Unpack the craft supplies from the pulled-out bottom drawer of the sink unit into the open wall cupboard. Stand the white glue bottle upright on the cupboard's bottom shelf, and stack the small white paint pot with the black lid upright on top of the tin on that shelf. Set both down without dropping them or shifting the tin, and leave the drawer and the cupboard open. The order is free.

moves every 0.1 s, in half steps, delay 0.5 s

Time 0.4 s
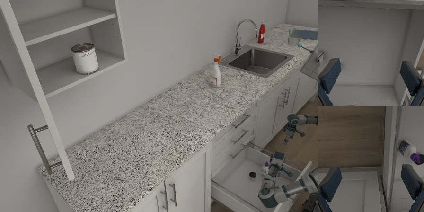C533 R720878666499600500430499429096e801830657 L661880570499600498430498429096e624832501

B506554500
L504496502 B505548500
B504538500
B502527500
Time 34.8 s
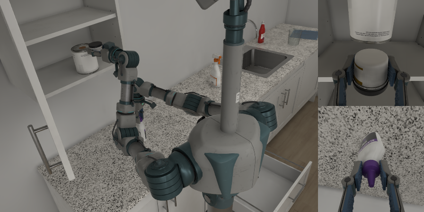C533 R449719558493600503459500409029e523676518 L416604537425500566434500425050e449675465

hold
R509496495 L504498500
R511496494 L506498499
R510496497
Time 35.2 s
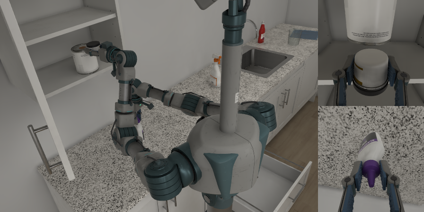C533 R447718556493600503459500409029e522675517 L415604537425500566434500425050e449674465

hold
hold
hold
L492478511
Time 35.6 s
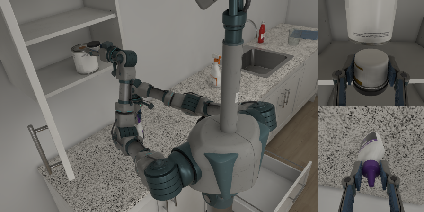C533 R448719556493600503459500409029e522676517 L415604537425500566434500425050e449674465

L483464527
L470472537
L460490540
R504496495 L454496541
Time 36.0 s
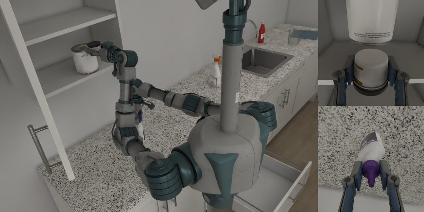C533 R448719557493600503459500409029e523677518 L416604538425500566434500425050e449675465

L453498539
L455498538
L459498534
L476504520
